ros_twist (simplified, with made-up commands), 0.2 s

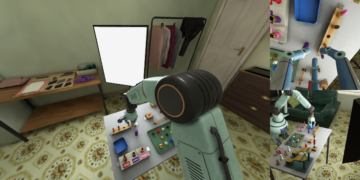R 450 139 114, 0 0 -100, 100 0 0, 30, tips 0 -23 147, 20 12 147, -20 11 146. Base. Camera 63 192 709, 79 -16 -59, -20 -98 0

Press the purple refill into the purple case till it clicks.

twist: {linear: {x: 0.155, y: -0.063, z: -0.040}, angular: {x: 0.00, y: 0.00, z: -0.15}}
gripper: {position: 0.031}
thumb: {thumb_x: 0.000, thumb_y: 0.000, thumb_z: 0.000}
index: {index_x: 0.000, index_y: 0.000, index_z: 0.000}
middle: {middle_x: 0.000, middle_y: 0.000, middle_z: 0.000}
cmd_vel: {linear: {x: 0.000, y: 0.000}, angular: {z: 0.00}}
